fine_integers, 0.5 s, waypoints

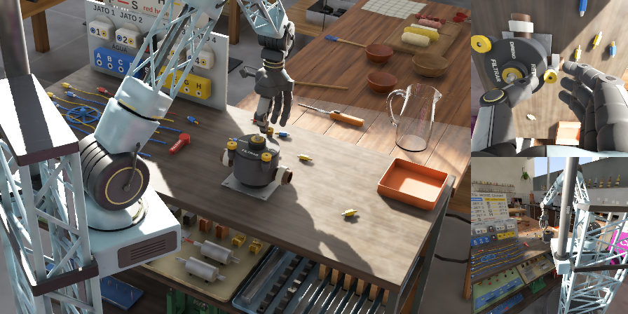R 643 254 992, 0 0 -100, 86 52 -1, 39, tips 0 -32 176, 30 30 178, 0 30 178, -30 30 178. Base. Camera -321 -1158 2010, 43 71 -56, 87 -50 4
64283,25368,99237,-15420,-27340,75,3875,0,-3187,17562,3034,2967,17763,0,3019,17822,-3034,2968,17792,0,0,0

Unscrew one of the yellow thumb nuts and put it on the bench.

64249,25699,99193,-26327,-17114,66,3915,0,-3185,17556,3034,2958,17725,0,3002,17826,-3034,3000,17800,2,2,2
